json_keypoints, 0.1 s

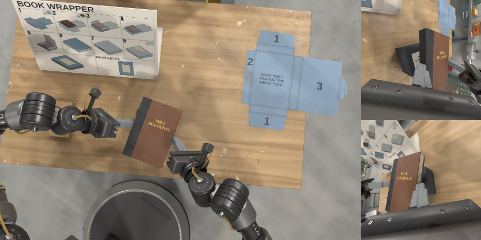R 509 97 149, 30 67 -68, 54 -70 -47, 0. L 467 249 149, 43 -57 -70, -1 -78 62, 0. Base. Camera 498 68 1270, 6 5 -100, 59 -81 0
{"right": {"points": [473.5, 16.0, 230.3, 503.8, 103.8, 153.7, 514.5, 89.7, 144.3]}, "left": {"points": [415.6, 316.7, 233.0, 467.1, 241.1, 154.7, 467.3, 256.7, 142.3]}, "base": [0.0, 0.0, 0.000]}

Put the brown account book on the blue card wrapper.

{"right": {"points": [472.7, 17.4, 231.2, 502.5, 106.0, 155.3, 513.4, 92.0, 145.8]}, "left": {"points": [415.9, 315.0, 233.8, 467.5, 238.5, 156.4, 467.9, 254.1, 143.8]}, "base": [0.0, 0.0, -0.021]}
